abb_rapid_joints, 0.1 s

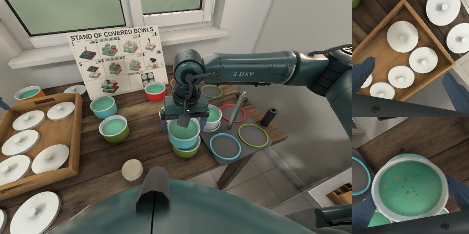R joints 90 29 -90 112 -90 89 -97, 385 -64 128, 0 1 -100, -1 100 1, 104. L joints 103 83 -83 107 -82 109 -103, 371 429 247, 0 0 -100, -78 63 0, 110. Torso joints 324. Base. Camera 108 -9 491, 67 -7 -74, -11 -99 0
T_ROB_R: MoveAbsJ [89.7,28.9,-90.3,112.5,-90.4,89.2,-97.1], vmax, fine, tool0;
T_ROB_R: g_MoveTo 104.1;
T_ROB_L: MoveAbsJ [103.4,82.6,-83.0,106.9,-82.2,108.8,-103.4], vmax, fine, tool0;
T_ROB_L: g_MoveTo 110.0;
Set_torso [324.2];
Set_base [0.0,0.0,0.0];

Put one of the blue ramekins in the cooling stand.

T_ROB_R: MoveAbsJ [89.6,39.6,-90.0,118.1,-90.2,89.7,-102.1], vmax, fine, tool0;
T_ROB_R: g_MoveTo 94.2;
T_ROB_L: MoveAbsJ [103.5,82.6,-83.0,107.0,-82.2,108.8,-103.4], vmax, fine, tool0;
Set_base [-0.2,0.0,0.0];
